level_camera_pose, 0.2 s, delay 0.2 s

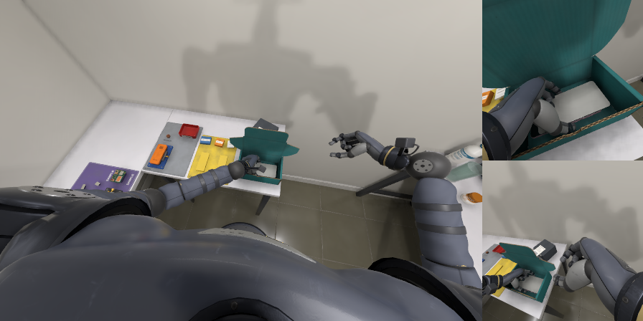R 323 478 297, -70 71 13, 18 0 98, 18, tips 15 24 124, 16 70 125, 6 44 75, -10 40 66, -22 39 60. L 88 752 343, 40 91 -8, -19 0 -98, 46, tips 15 -5 124, 15 -87 126, 6 -45 63, -10 -43 56, -22 -42 51. Base. Head 12 62. Camera 767, 0 89 46, 100 0 0
R581620324430571513518500598018t500500500i500500500m500500500r500500500l500500500 L522688336540591492481500402046t500500500i500500500m500500500r500500500l500500500 B500500500 E500500

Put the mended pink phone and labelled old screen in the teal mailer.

R581620324430571513518500598017m500500499l501500500 L522688336540592492481500402052t500504500i500495500
